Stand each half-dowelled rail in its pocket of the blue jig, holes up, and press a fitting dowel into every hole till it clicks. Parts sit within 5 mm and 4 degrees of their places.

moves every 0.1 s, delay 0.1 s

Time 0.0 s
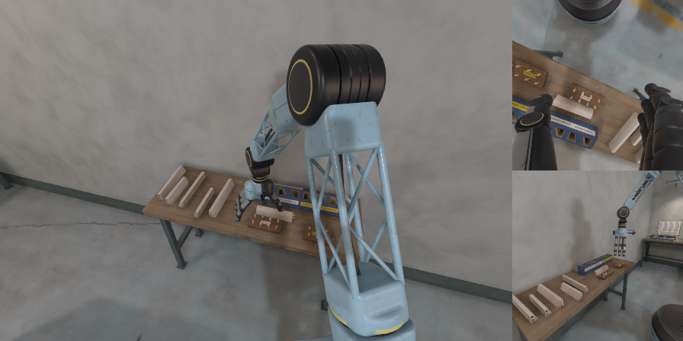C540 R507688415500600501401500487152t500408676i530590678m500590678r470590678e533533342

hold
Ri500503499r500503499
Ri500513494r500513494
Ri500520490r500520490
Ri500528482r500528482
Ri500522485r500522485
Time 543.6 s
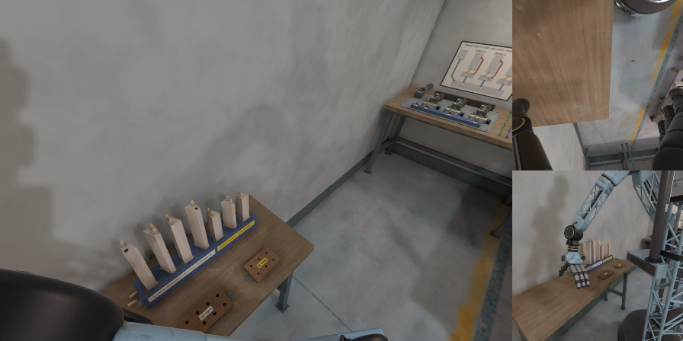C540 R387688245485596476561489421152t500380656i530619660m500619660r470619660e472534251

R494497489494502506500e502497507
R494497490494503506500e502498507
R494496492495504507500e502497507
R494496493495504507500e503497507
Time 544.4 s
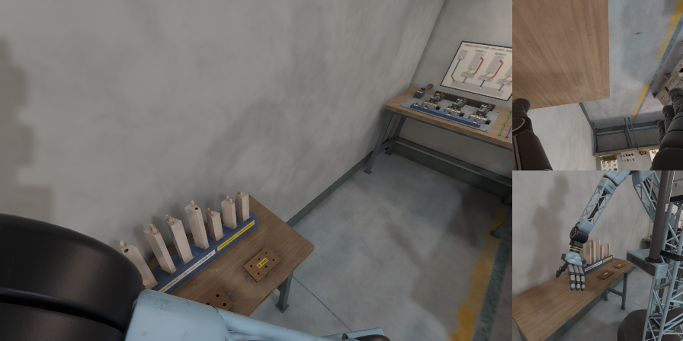C540 R381685239466588466555489417152t500380656i530619660m500619660r470619660e474533255

R495496502498506506500e503497507
R497497503499506505500
R498498505499506505500
R499499506500506504500
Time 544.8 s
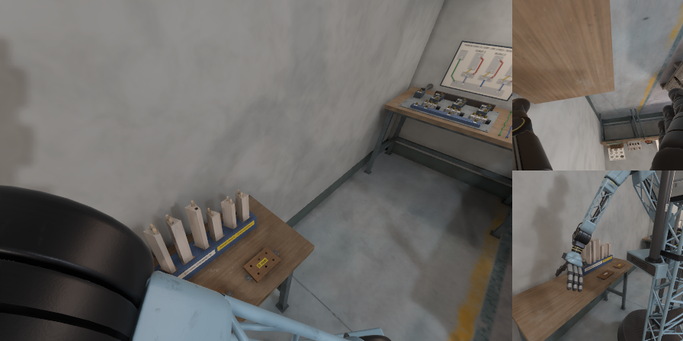C540 R379684239457584468548491413152t500380656i530619660m500619660r470619660e475531258

R501499508501506504500e503497506
R501500510502506503500e504497506
R501501513503506502500e503498506
R500502515505506502500e502499505
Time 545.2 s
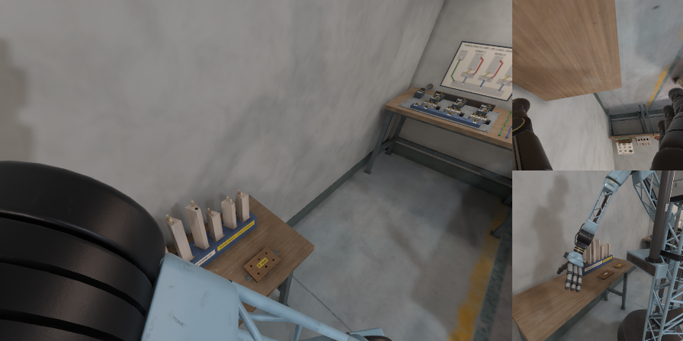C540 R379684243450582473541495409152t500380656i530619660m500619660r470619660e476530260

R499502517507506501500e501498505
R499503520508505500500e500499504
R499503522509504499500e500500504
R499503522510503498500e499501504
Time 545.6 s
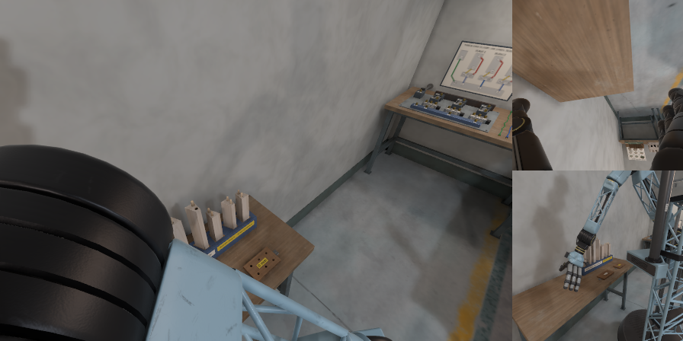C540 R379685250448584483534502406152t500380656i530619660m500619660r470619660e477530262

R499503522511502496500e498501503
R500504522511501495500
R501504520510500494500e497503502
R502503517509499493500e497503504
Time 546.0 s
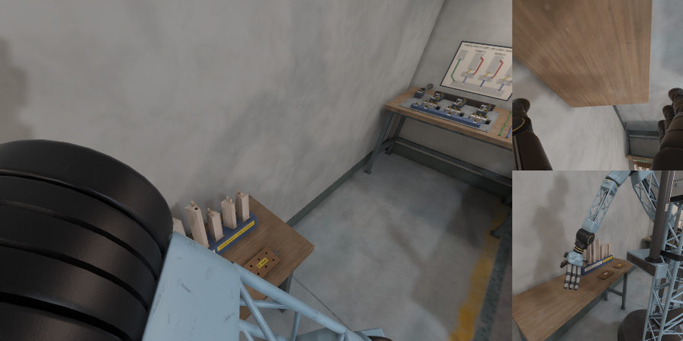C540 R379687260452588498532516407152t500380656i530619660m500619660r470619660e476531264

R503502515508499492500e497503504
R505502513508498491500e496503502
R506502510506497491500e496503502
R507502508505497490500e496503502
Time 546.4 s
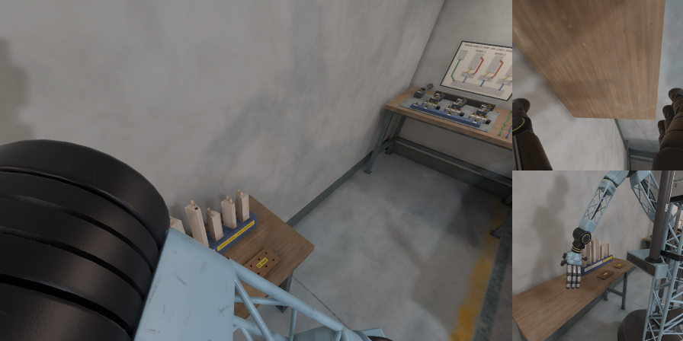C540 R380688267462592507537522410152t500380656i530619660m500619660r470619660e474532265

R507501505504497490500e496503502
R507500502503496490500e496503502
R508501501501496491500e496503503
R508501500500496491500e496503503
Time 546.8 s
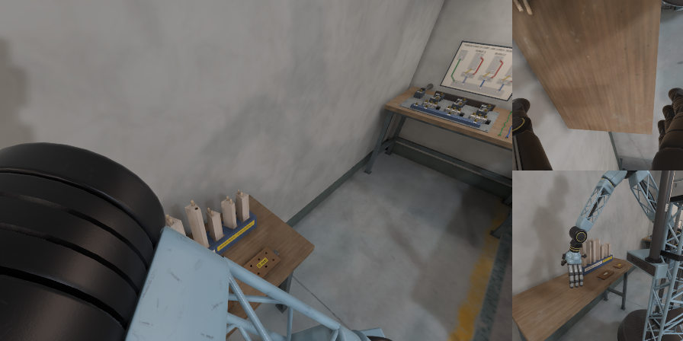C540 R383689268473596510544522413152t500380656i530619660m500619660r470619660e473532266

R508500498499496491500e497503503
R507499496499496492500e497503502
R508499495498496492500e497502502
R507499495498496493500e497502502
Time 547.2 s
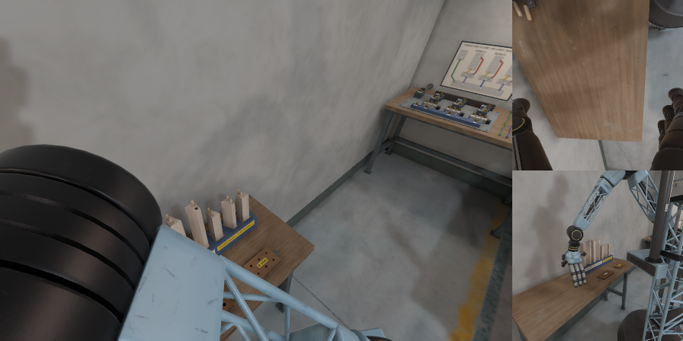C540 R386689268484598508551516415152t500380656i530619660m500619660r470619660e472533267

R506498494498496493500e497502503
R506498494498496494500e498502502
R505498494497496495500e498501502
R505498495497497496500e498502502
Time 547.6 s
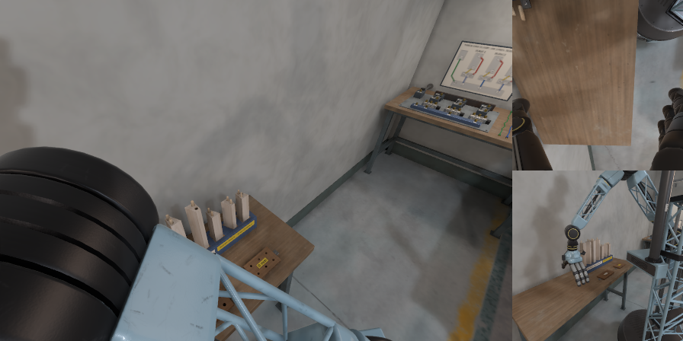C540 R390688265494600505558507419152t500380656i530619660m500619660r470619660e471534268

R504498496498498496500e499501502
R503499496498498497500e499502501
R503499496498498497500e499501501
hold
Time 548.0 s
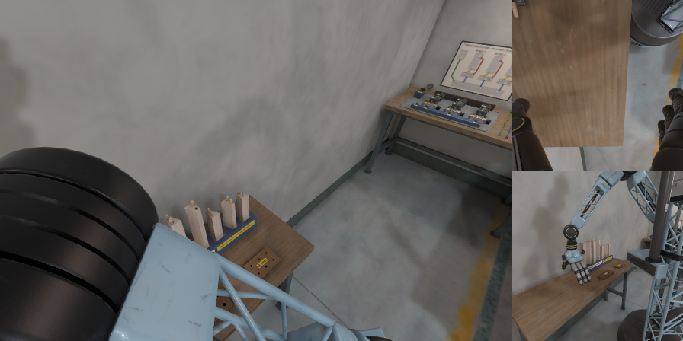C540 R391688263498600501561502421152t500380656i530619660m500619660r470619660e471535268

R501499499499499499500
R501499499
hold
hold
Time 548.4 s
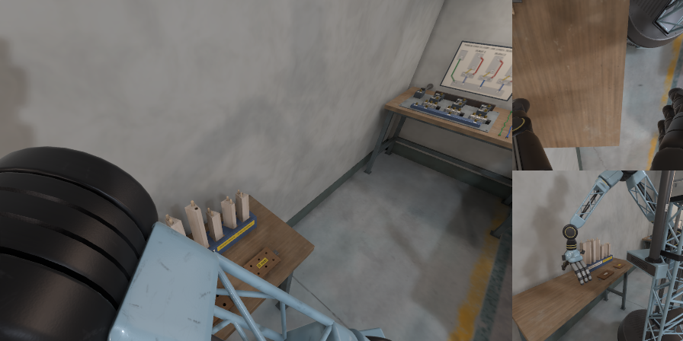C540 R392687262500600500562500422152t500380656i530619660m500619660r470619660e471535269

R500500500
hold
Rt500501501m500499501
Rt500507507i500502499m500492506r500502499
Rt500515512i500504498m500482512r500504498
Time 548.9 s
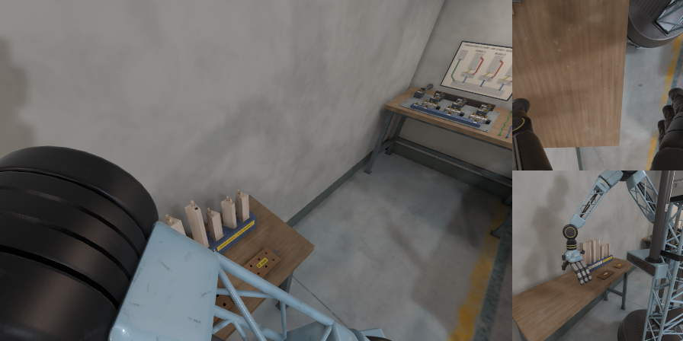C540 R391687262500600500562500421152t500381656i530619660m500618661r470619660e471535269

Rt500519514i500501500m500476515r500501501
Rt500522515i500504498m500479513r500504498
Rm500486508r500502499
Ri500502499
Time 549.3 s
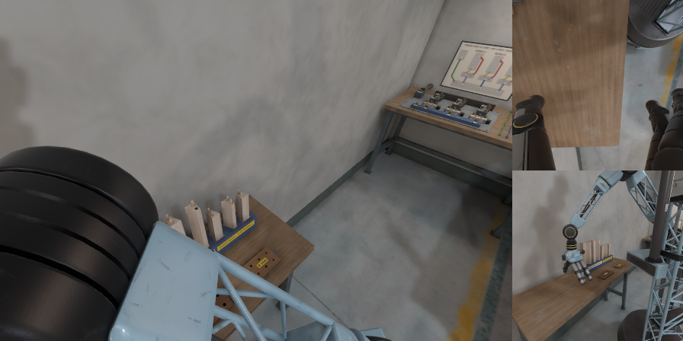C540 R391687262500600500562500421152t500399671i530623658m500595676r470624658e471535269

Ri500501500
hold
Rt500505500m500496500
Rt500508500m500493500
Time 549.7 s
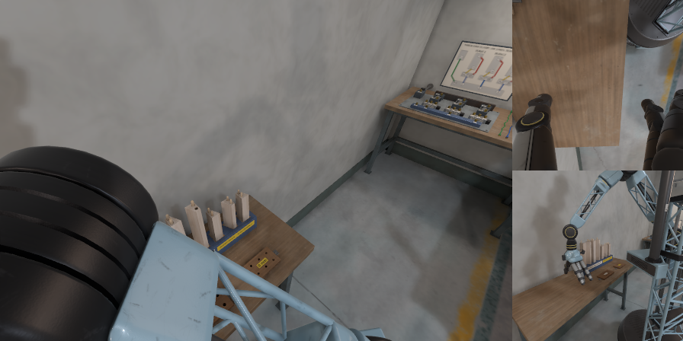C540 R391687262500600500562500421152t500408676i530624657m500590678r470624657e471535269

Rt500510500m500490500
Rt500510500m500490500
Rt500510500m500490500
Rt500508500m500489500
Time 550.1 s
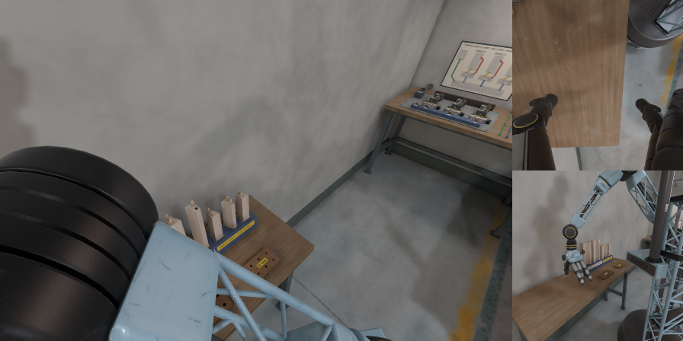C540 R391687262500600500562500421134t500420676i530624658m500577679r470624657e471535269

Rt500507500m500489500
Rt500506500m500489500
Rt500506500m500489500
Rt500507499m500489499
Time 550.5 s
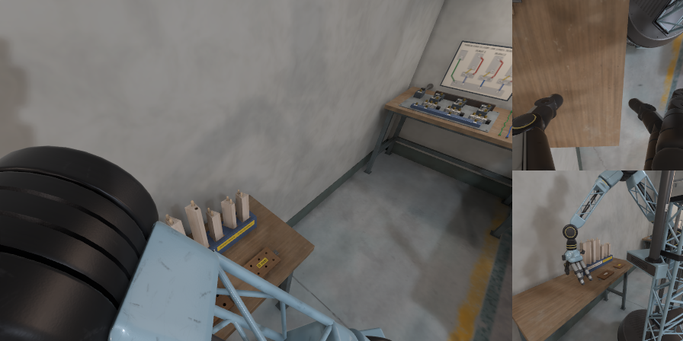C540 R391687262500600500562500421116t500427677i530624658m500566678r470624657e471535269

Rt500508499m500489499
Rt500508499m500489500
Rt500509500m500489500
Rt500509500m500488494
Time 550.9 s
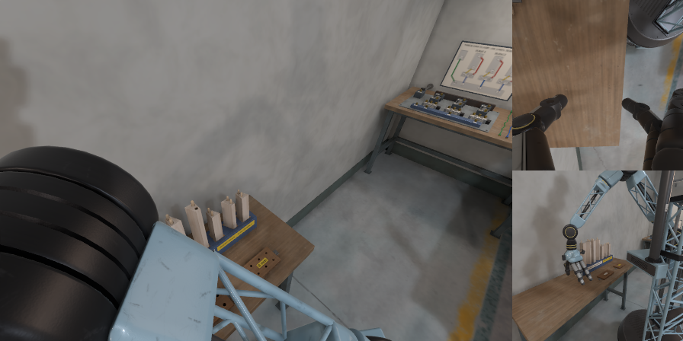C540 R391687262500600500562500421095t500435676i530624658m500553678r470624657e471535269

Rt500509500m500488489
Rt500510500m500489485
Rt500509500m500490487
Rt500509498m500490492
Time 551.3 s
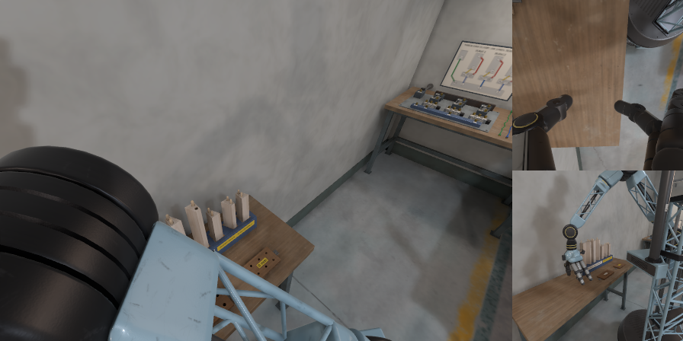C540 R391687262500600500562500421066t500446676i530624658m500535663r470624657e471535269

Rt500510493m500490497
Rt500511488m500490499
Rt500511484m500495500
Rt500511487m500495500
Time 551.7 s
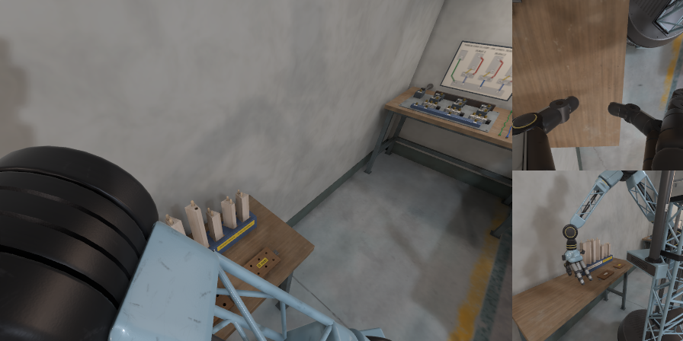C540 R391687262500600500562500421042t500460666i530624658m500525660r470624657e471535269

Rt500510492m500496500
Rt500508497
Rt500506500m500498500
Rt500505501
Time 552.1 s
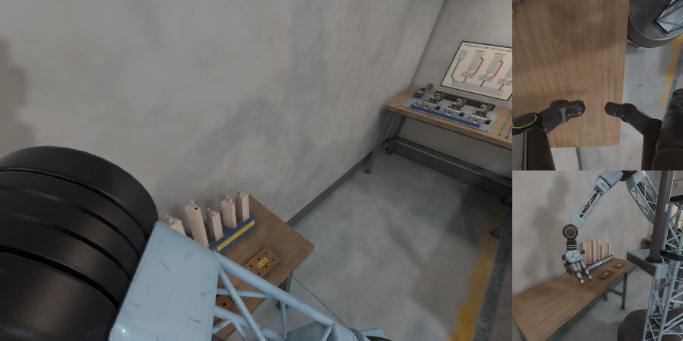C540 R391687262500600500562500421029t500469657i530624658m500521660r470624657e471535269

Rt500506501
hold
Rt500499500
Rt500502499i500499500m500495498r500498502
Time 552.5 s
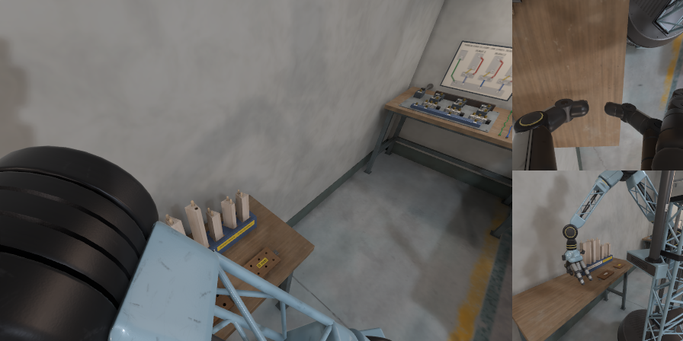C540 R391687262500600500562500421023t500474658i530624658m500521660r470624657e471535269

Rt500501500i500501499m500500501r500500499
Rm500498499
Rt500502500i500503497m500502501
Rt500502500i500504496r500505496
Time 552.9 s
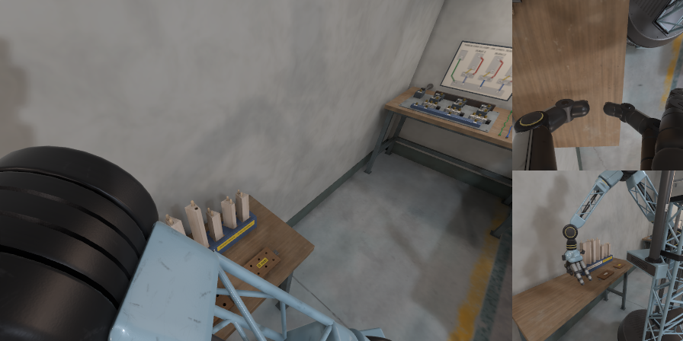C540 R391687262500600500562500421021t500475658i530622659m500519660r470620661e471535269

Rr500505496
R500501504500500499500
R500504512i500503497m500501500
R499509527501500497500
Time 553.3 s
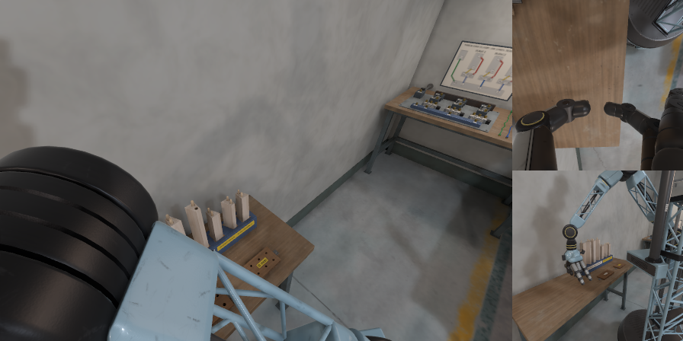C540 R391688264501600500562500422021t500477658i530621660m500520660r470624657e470535270

R499514544502501495500
R498519556502501494500e482518521
R498521562502500493500i500503497e480521523
R498521564503500493500e480523524
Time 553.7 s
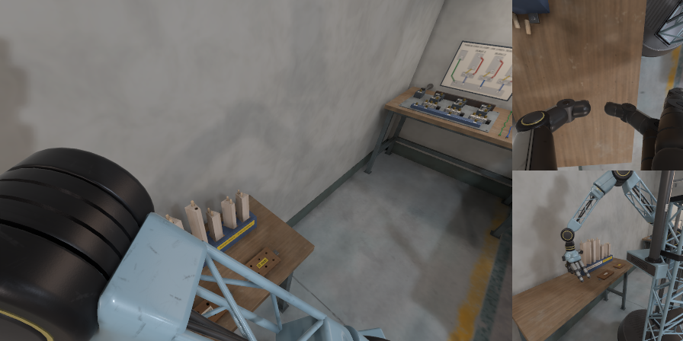C540 R391694282507600502561497421021t500477658i530620661m500521660r470625657e465540276

R498521564503500493500e481525526
R498522564503500494500i500503497e481527526
R498521564503500494500e481529525
R498521563503500493500i500503497
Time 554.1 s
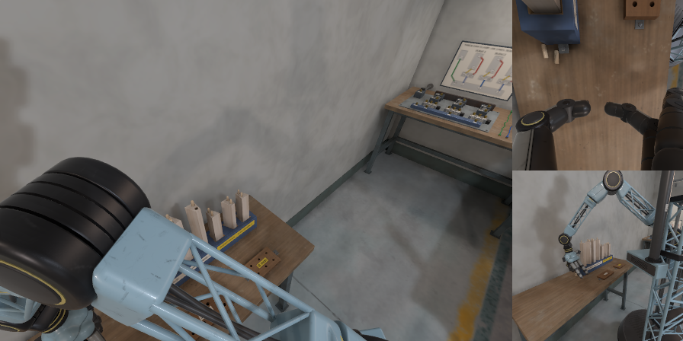C540 R390704311518598506561493421021t500477658i530618663m500521660r470625657e455553289

R499521562503501493500i500503497
R499519553503500495500i500503497
R500514540503500496500
R500511523i500505496
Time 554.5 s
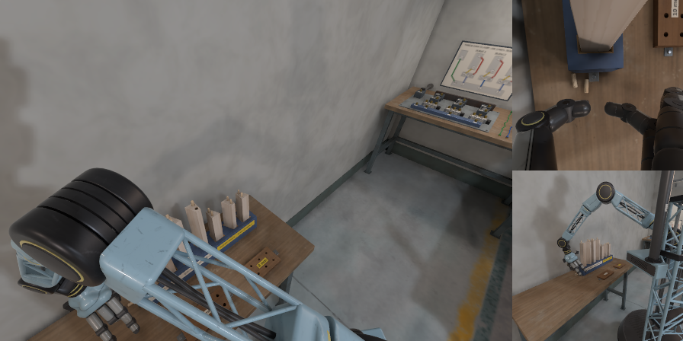C540 R390711333527596509560490420021t500477658i530615665m500521660r470625657e450565299

R499512510i500506495
R499512502e494508497
R499508499i500505496
R500505498i500505496
